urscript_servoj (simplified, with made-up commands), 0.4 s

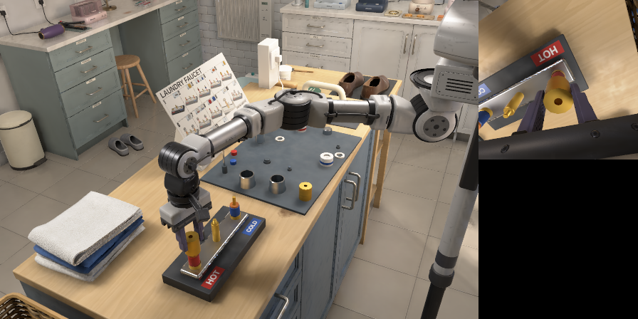R joints -26 96 -90 56 -85 94 -86, 632 536 133, 0 -1 -100, 21 98 -1, 37. Torso joints 676. Base. Camera 106 1108 838, 46 -70 -54, -85 -52 -5
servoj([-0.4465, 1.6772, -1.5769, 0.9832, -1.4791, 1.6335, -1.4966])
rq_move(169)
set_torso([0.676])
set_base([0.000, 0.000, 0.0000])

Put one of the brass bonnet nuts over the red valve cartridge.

servoj([-0.4438, 1.6717, -1.5800, 0.9875, -1.4819, 1.6275, -1.4953])
rq_move(254)
set_base([0.000, 0.000, -0.0001])
